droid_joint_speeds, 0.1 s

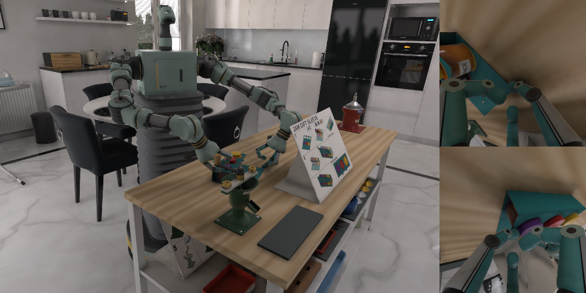R joints 71 14 -82 65 -100 70 87, 581 55 66, -2 59 -81, -41 73 55, 12, tips 0 4 144, 16 10 108, -17 10 108. L joints 51 46 -54 70 -119 100 90, 520 304 11, -7 -47 -88, -32 85 -43, 11, tips 0 -2 146, 16 -10 108, -16 -10 109. Torso joints 364. Base. Camera 1528 -417 566, -84 41 -36, 43 90 3

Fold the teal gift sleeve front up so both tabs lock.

[-0.01, -0.01, 0.00, -0.04, 0.01, 0.00, -0.04, 0.87, 0.000, -0.012, 0.008, 0.000, 0.000, 0.000, 0.000, 0.000, 0.000, 0.05, -0.08, -0.03, -0.10, -0.02, 0.00, -0.01, 0.93, 0.000, 0.010, 0.002, 0.000, 0.000, 0.000, 0.000, 0.000, 0.000, 0.000, 0.000, 0.000, 0.00]
